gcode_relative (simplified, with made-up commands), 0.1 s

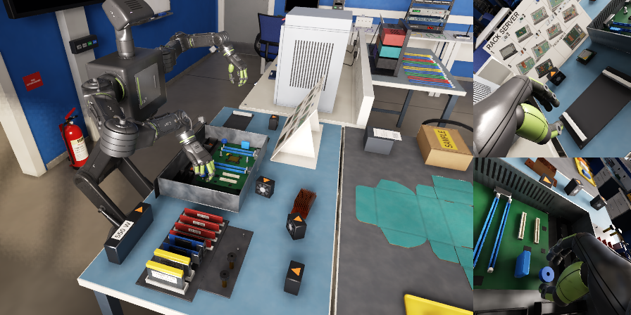R 406 -181 40, 0 -1 -100, 92 -39 1, 41, tips 15 19 124, 24 75 125, 7 75 125, -10 40 65, -21 39 59. L 349 404 192, 0 -1 -100, -96 26 0, 23, tips 15 -28 124, 24 -66 126, 6 -66 125, -10 -40 66, -21 -40 59. Base. Camera 787 -1040 745, -23 80 -56, 95 30 3

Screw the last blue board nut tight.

T1 G91 G1 X0.9 Y-1.7 Z0.9 A-0.1 B0.1 C5.8 S40.8
T2 G91 G1 X-0.6 Y-0.4 Z0.3 A0.0 B0.0 C0.0 S23.5
